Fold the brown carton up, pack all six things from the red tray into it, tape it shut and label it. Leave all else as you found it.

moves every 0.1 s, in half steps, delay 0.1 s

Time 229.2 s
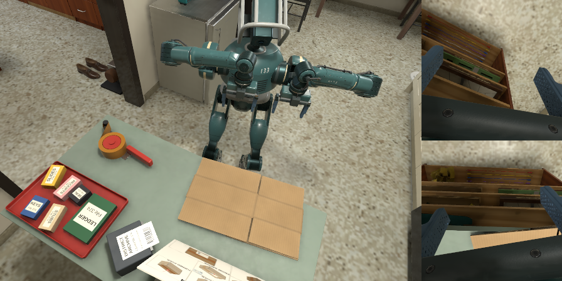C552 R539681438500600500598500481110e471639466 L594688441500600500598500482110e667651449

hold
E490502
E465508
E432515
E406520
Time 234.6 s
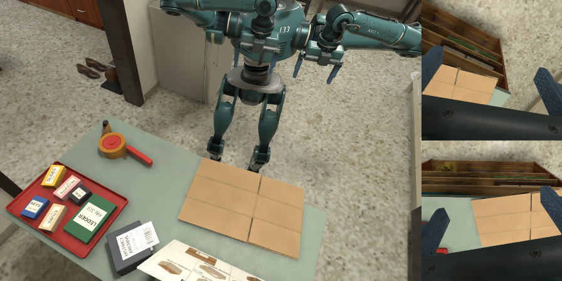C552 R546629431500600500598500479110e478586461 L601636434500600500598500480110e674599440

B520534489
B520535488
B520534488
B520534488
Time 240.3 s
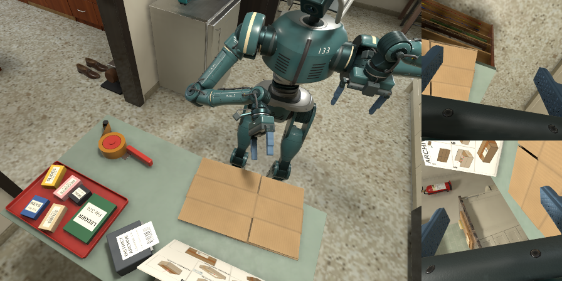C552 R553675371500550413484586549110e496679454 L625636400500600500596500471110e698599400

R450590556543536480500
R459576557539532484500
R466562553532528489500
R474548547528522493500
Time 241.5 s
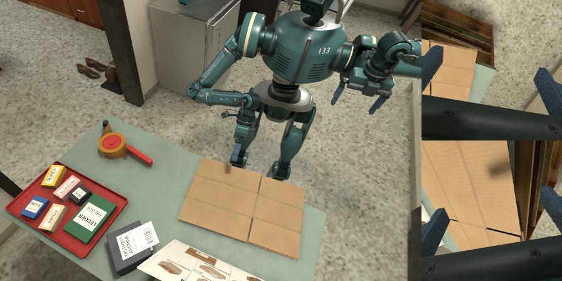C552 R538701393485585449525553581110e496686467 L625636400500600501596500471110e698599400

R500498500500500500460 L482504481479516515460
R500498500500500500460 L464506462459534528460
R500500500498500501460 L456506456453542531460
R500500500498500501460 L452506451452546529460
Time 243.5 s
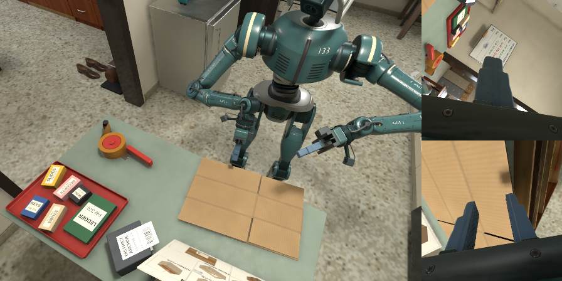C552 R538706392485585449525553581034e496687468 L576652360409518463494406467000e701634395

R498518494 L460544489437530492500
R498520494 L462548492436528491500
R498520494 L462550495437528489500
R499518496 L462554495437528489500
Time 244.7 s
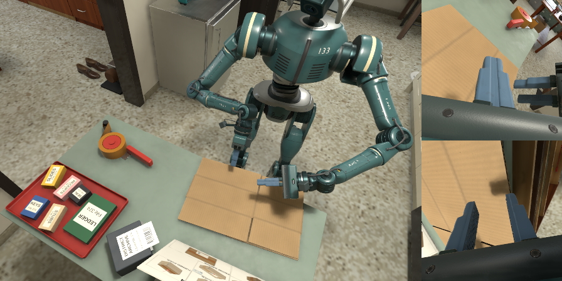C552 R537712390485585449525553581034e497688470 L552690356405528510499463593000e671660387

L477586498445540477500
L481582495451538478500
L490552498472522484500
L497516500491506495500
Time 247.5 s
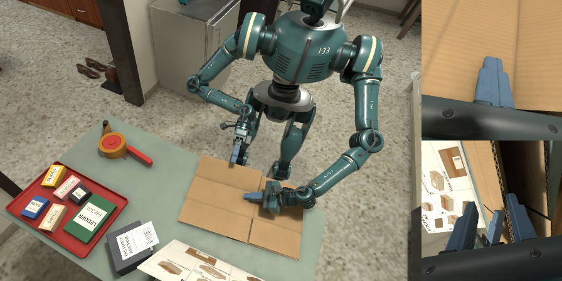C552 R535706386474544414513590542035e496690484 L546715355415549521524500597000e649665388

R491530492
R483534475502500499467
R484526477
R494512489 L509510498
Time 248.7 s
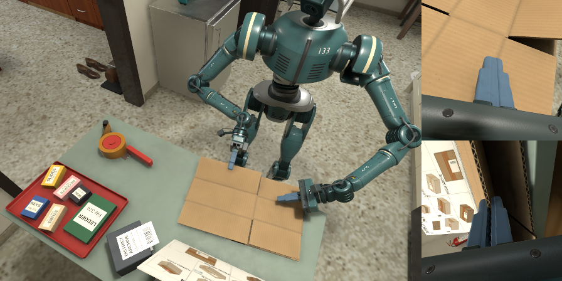C552 R533713383474541413512591539003e496690486 L580711351414550503504501600000e682660391

L602502489501476502500
L601506490501480502500
L584524499500488500500
L561540505
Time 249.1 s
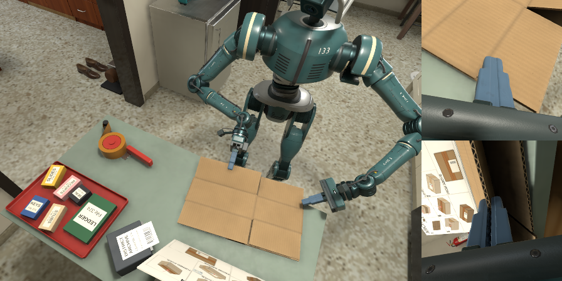C552 R533713383474541413512591539003e496690486 L602712349414550488486500599000e700657400

L522532508
L489514509
L481508505
L491508502
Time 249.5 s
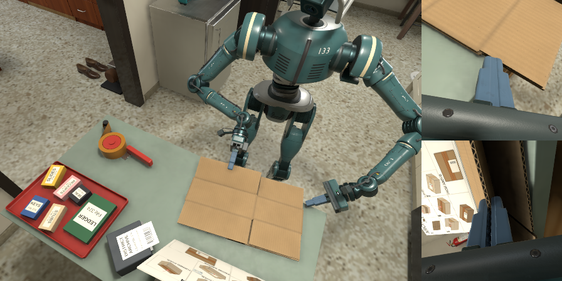C552 R533713383474541413512591539003e496690486 L605718350414550488486500599000e703659404

hold
hold
hold
R501488502496502501500 L500504500
R504472502488502504500 L500506500
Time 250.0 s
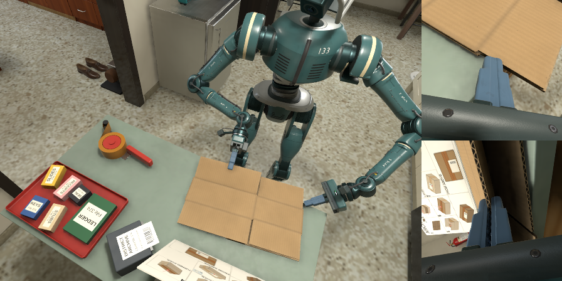C552 R533713383474541413512591539003e496690486 L605719350414550488486500599000e702660404

R511456501479500506500
R518448500472500507500
R527446496466498509500 L500504500502500499500
R538442490464498509500
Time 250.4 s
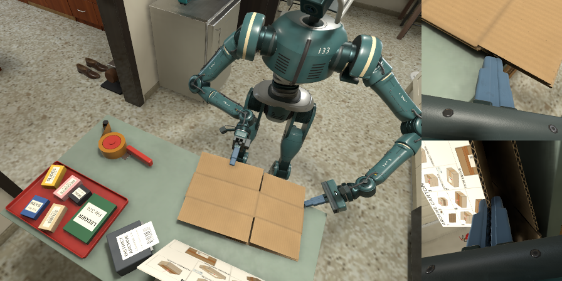C552 R535705384470527408507596526003e498692487 L605719350414550488486501599000e702660404

R553440485468496508500
R566440483474496506500
R578444478485496504500e549522455
R585452475e557520443
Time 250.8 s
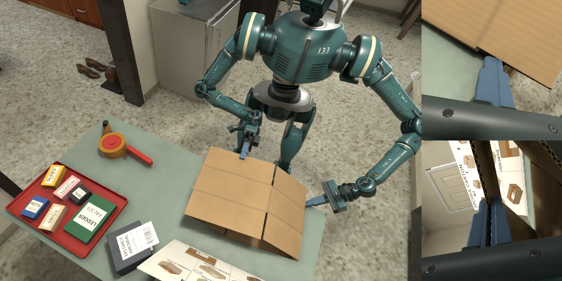C552 R544691382469502405501600501003e506697484 L605719350414550488486500599000e702660404

R590462471
R594476470
R596490469
R596502469
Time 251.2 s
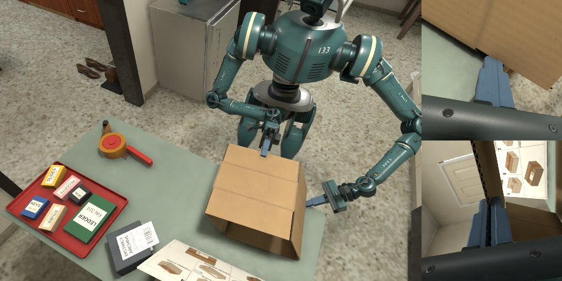C552 R562679376468496405500600495003e521701472 L605719350414550487486501599000e702660404

R591514470
R583524472 L501504502
R568528476514494501500e547494472 L520496499
R553532480 L544488497
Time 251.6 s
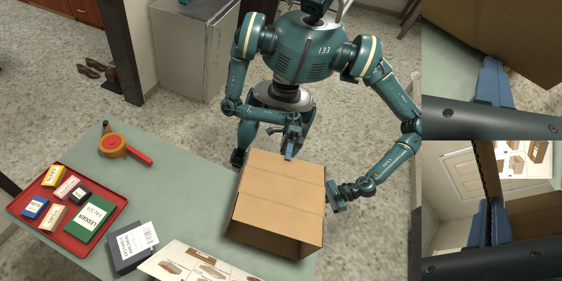C552 R581677371468494405501600494004e538702463 L605719350414550487486501599000e702660404

R547536482 L559478493
R547532482e532490476 L559474496
R547538482e522482461 L565480501
R546544483e520478458 L573482505
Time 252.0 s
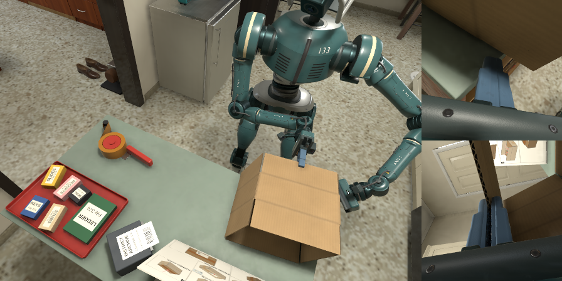C552 R593680367470496405499600496003e546700457 L616715350414550488486500599000e708656408

R544548485e523480465 L579480508
R541550484e526480469 L580480510
R536540487e528482477 L581480511
R521526491e517486483 L574480509
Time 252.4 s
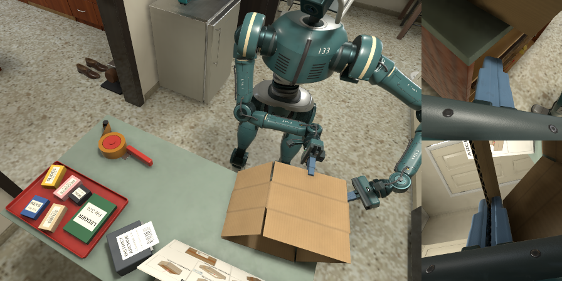C552 R603689364471498404500600498003e551695449 L634711352414550487486500599000e717650415

R485490504e478496492 L545488505
R446458516e437508502
R415442523e418508510 L500502500
R407446529e415506515
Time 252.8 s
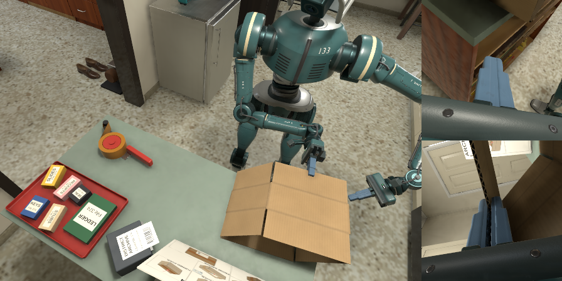C552 R600686365471500404500600500003e547694447 L644708353414550488486500599000e720645420

R403460530e412504522
R407474529e418500526
R441488517
R479496506
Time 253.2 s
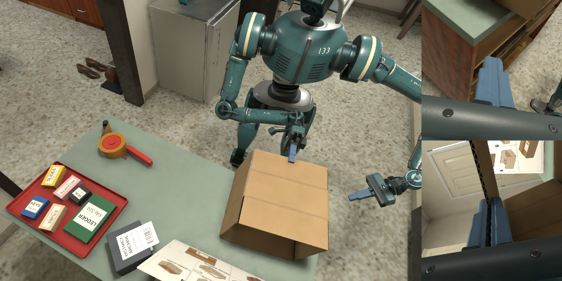C552 R580677371472500404500600500003e527695451 L644708353414550488486500599000e720645420

hold
R502500499
hold
hold
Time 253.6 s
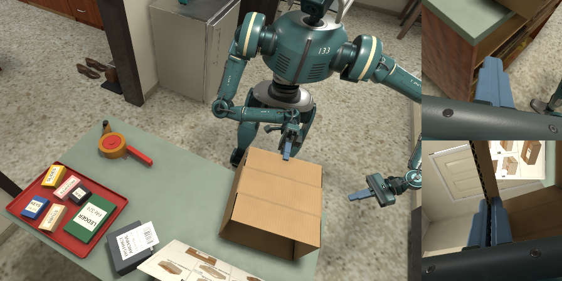C552 R577677372470500404500600500003e526695452 L644708353414550488486500599000e720645420

Re484480474
Re471456449
R502500499e469446440
Re476442442
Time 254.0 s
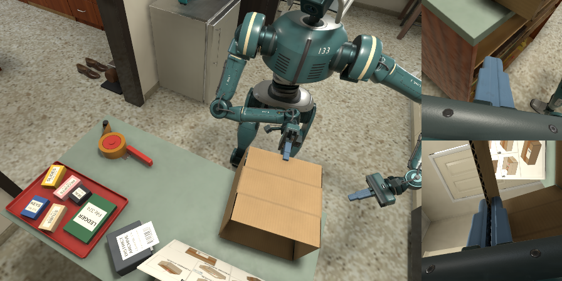C552 R577677372470500404500600500003e523690446 L644708353414550488486500599000e720645420

Re480440444
Re486438447 L500500500
Re492436449
Re499434452
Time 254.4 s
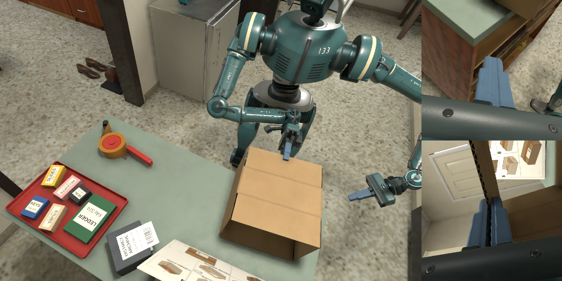C552 R577677372471500404500600500003e518677434 L644708353414550488486500599000e720645420

Re503432453
Re509432457
R501500502e515432462
Re518430465
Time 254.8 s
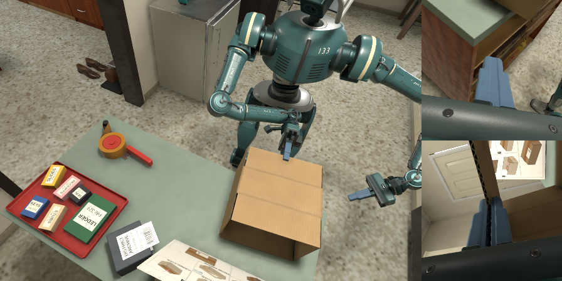C552 R577677371470500404500600500003e519662424 L644708353414550488486500599000e720645420

Re523432468
R494486499506500498500e509434477
R479452496521498494500e469430494
R465422495531496490500
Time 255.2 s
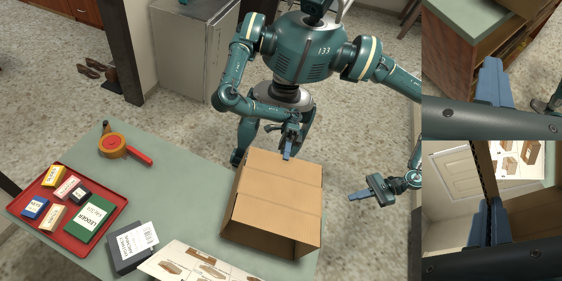C552 R576676372471502404501600502003e522647417 L644708353414550488486500599000e720645420

R459416494531496490500
R460420492531498490500
R461422488532498492500
R461424488532496492500 L493492501
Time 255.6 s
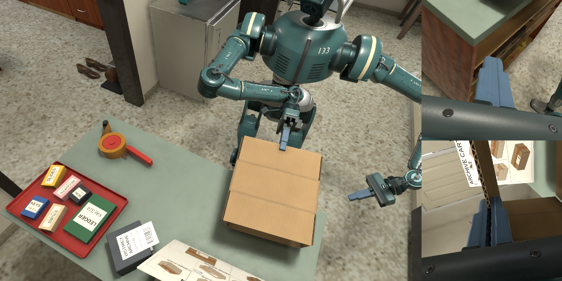C552 R568659370474529408508596528003e507633421 L644708353414550488486500599000e720645420

R460432486531496490500e457452530 L474472503500504500500e500500500
R461444483531498490500 L458456506502508499500e497488490
R461460483532498492500 L452450508502510499500e495484484
R462472482532498492500 L453448505499508498500e494490487
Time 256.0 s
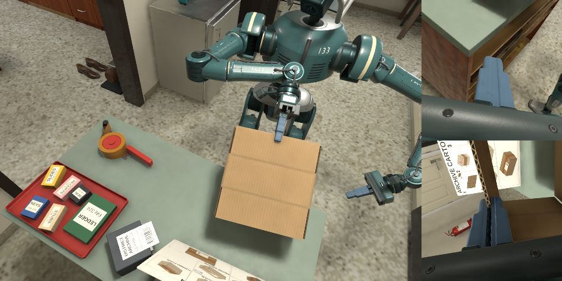C552 R559644366479554418513584552003e498623428 L639703354414550491489500599000e720644419

R462480482529496492500 L454452507499508498500e493498488
R462488482531496490500 L454450507500508500500
R462496479532498492500 L453448505500508500500
R462502479533498493500 L453450505500508500500
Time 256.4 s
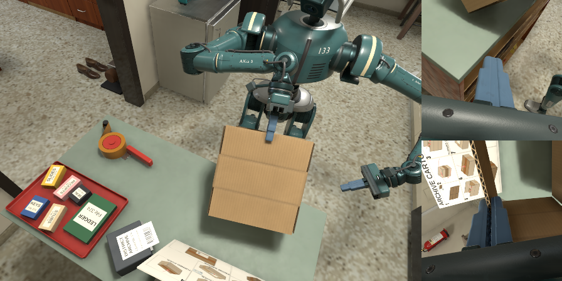C552 R550640362485574435517567572003e494620431 L628691355414551496496500600000e719643416

R464508478533498493500 L454450507500510500500
R465514479533498493500 L454450507502510499500
R464522481533498493500 L453450505500508497500
R464530481532496492500 L453450505499508498500
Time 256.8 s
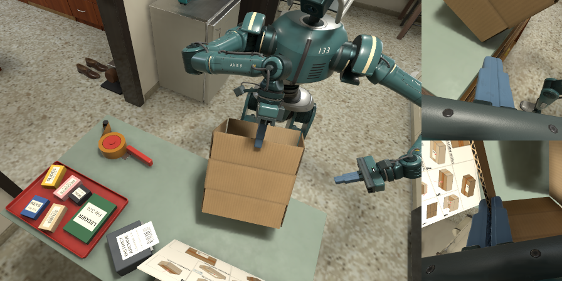C552 R542642358491590457518544588003e496619429 L618680357414552503503500600000e715643411

R465536482533496493500 L454450507500508500500
R468534482533498493500 L454450507500508500500
R469524484535500492500 L453450505500508500500
R470510486533498493500 L454452504500508500500
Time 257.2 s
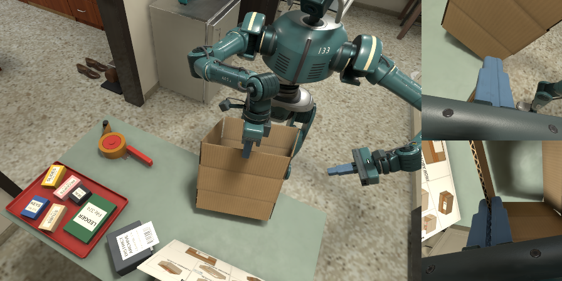C552 R534649354496598482517518597003e502620425 L607668358415553508509500600000e710642404

R473502489530498496500 L458456506500508500500
R475500492527498496500 L464460506500506500500
R482498494517498496500 L477474503500504500500e485486484
L491490502
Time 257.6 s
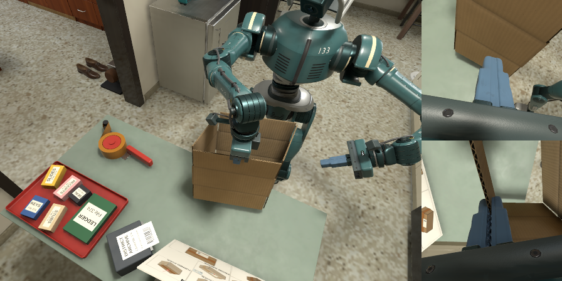C552 R528650351501600507516493599003e515616419 L598659360416553513515500599000e703641398

L498498501
R498500501501502502500
hold
R500500500503500500500
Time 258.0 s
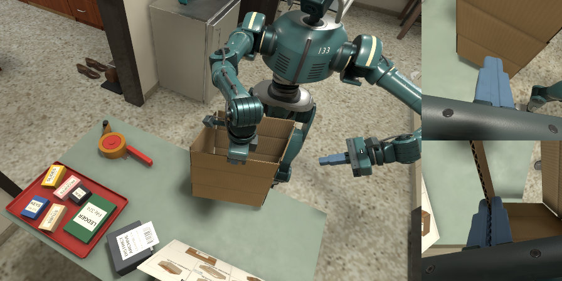C552 R527650351501600509516491598003e518615418 L597657360416553513516500599000e703639397

hold
hold
hold
B506498496
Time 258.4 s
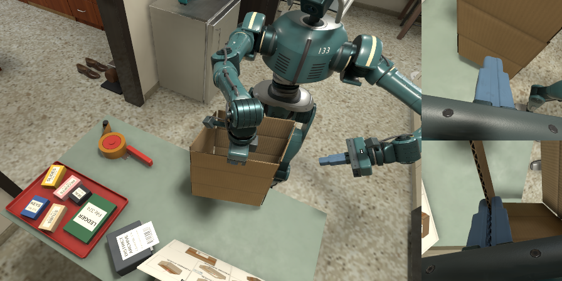C552 R527650351501599510516490598003e519615417 L597657360416553513516500599000e703639397

B518495487
B533491477
B544488469
B549486465
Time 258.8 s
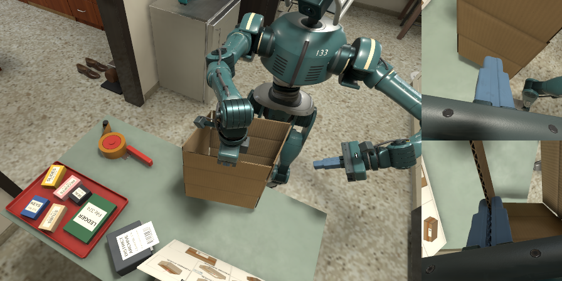C552 R518649348501600510520490598003e513615414 L588657354417553516519500598000e695639386

B548486465
B540489471
B527493481
B511497492
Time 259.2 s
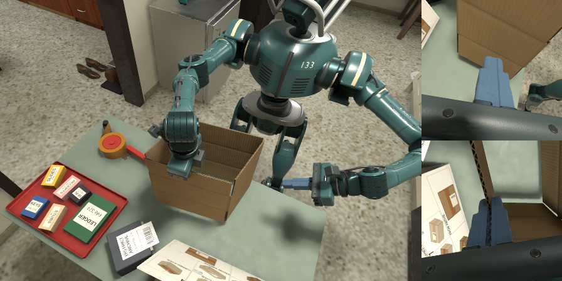C552 R492650338503599510529490595003e494615406 L562658337419553525529500596000e672639360

hold
hold
hold
R499502499501500499500
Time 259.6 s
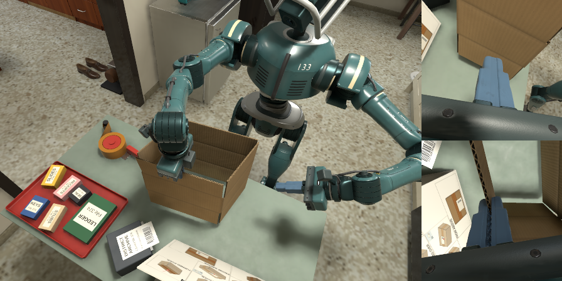C552 R489650338502599510531490595003e491615405 L559657336419553526531500595000e669639356

hold
hold
R498514490494500500500
R493530481490500502500
